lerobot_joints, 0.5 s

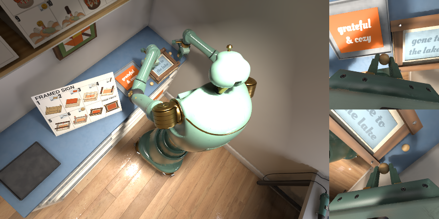R joints 60 24 -53 73 93 -119 -8, 555 -202 871, 0 0 -100, 99 -12 0, 27. L joints 46 8 -41 86 88 -142 101, 490 89 870, 1 -1 -100, 4 -100 1, 27. Torso joints 348. Base. Camera -117 531 1986, 24 -36 -90, -39 -89 24
{"right_j1.pos": 59.8, "right_j2.pos": 24.5, "right_j3.pos": -53.3, "right_j4.pos": 72.9, "right_j5.pos": 92.7, "right_j6.pos": -118.7, "right_j7.pos": -7.8, "right_grip.pos": 24, "left_j1.pos": 45.6, "left_j2.pos": 8.4, "left_j3.pos": -40.9, "left_j4.pos": 86.4, "left_j5.pos": 87.9, "left_j6.pos": -142.4, "left_j7.pos": 101.2, "left_grip.pos": 24, "t1.pos": 347.8, "forward.pos": 0.0, "left.pos": 0.0, "turn_left.pos": 0.0}

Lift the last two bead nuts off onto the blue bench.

{"right_j1.pos": 61.4, "right_j2.pos": 23.3, "right_j3.pos": -53.8, "right_j4.pos": 68.1, "right_j5.pos": 91.1, "right_j6.pos": -116.1, "right_j7.pos": 51.2, "right_grip.pos": 0, "left_j1.pos": 45.4, "left_j2.pos": 15.6, "left_j3.pos": -48.0, "left_j4.pos": 95.6, "left_j5.pos": 94.9, "left_j6.pos": -141.0, "left_j7.pos": 80.9, "left_grip.pos": 0, "t1.pos": 348.2, "forward.pos": 0.0, "left.pos": 0.0, "turn_left.pos": 0.0}
